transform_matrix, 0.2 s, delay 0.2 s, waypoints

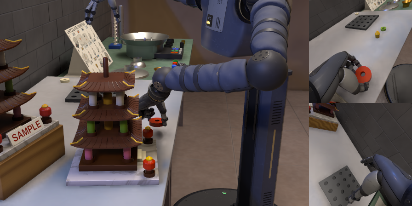R 438 -319 316, 0 0 -100, 100 5 0, 96, tips 15 -12 123, 21 106 124, 4 106 125, -13 107 122, -28 104 102. L 371 91 45, -31 -17 -94, -49 87 0, 31, tips 16 -13 124, 15 -76 125, 7 -43 69, -10 -40 61, -21 -40 55. Base. Camera 793 1238 540, -32 -89 -34, -94 34 0
right matrix: -0.051 0.999 0.001 0.438 0.999 0.051 0.001 -0.319 0.001 0.001 -1.000 0.316; gripper: 0.096; thumb: 0.015 -0.012 0.123; index: 0.021 0.106 0.124; middle: 0.004 0.106 0.125; ring: -0.013 0.107 0.122; little: -0.028 0.104 0.102
left matrix: -0.814 -0.492 -0.310 0.371 -0.461 0.871 -0.171 0.091 0.354 0.004 -0.935 0.045; gripper: 0.031; thumb: 0.016 -0.013 0.124; index: 0.015 -0.076 0.125; middle: 0.007 -0.043 0.069; ring: -0.010 -0.040 0.061; little: -0.021 -0.040 0.055
base: 0.000 0.000 0.000

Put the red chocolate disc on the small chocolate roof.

right matrix: -0.051 0.999 0.001 0.438 0.999 0.051 0.002 -0.319 0.001 0.001 -1.000 0.316
left matrix: -0.818 -0.489 -0.304 0.375 -0.457 0.872 -0.173 0.093 0.350 -0.002 -0.937 0.090; gripper: 0.017; thumb: 0.016 -0.021 0.124; index: 0.016 -0.069 0.125; middle: 0.007 -0.043 0.066; ring: -0.010 -0.041 0.059; little: -0.021 -0.041 0.053
base: 0.001 0.000 0.001
